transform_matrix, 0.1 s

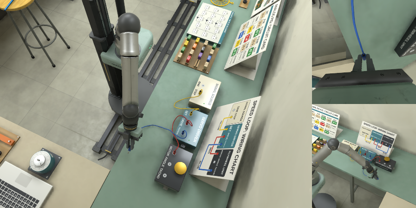R 349 -556 69, 16 -51 -85, 99 3 17, 13. Camera 601 -794 1198, -19 41 -90, 91 42 0
matrix: 0.059 0.985 0.160 0.349 0.862 0.030 -0.506 -0.556 -0.503 0.168 -0.848 0.069; gripper: 0.013

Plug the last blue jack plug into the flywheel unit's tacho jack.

matrix: 0.178 0.968 0.179 0.357 0.896 -0.084 -0.437 -0.558 -0.408 0.238 -0.881 0.087; gripper: 0.000
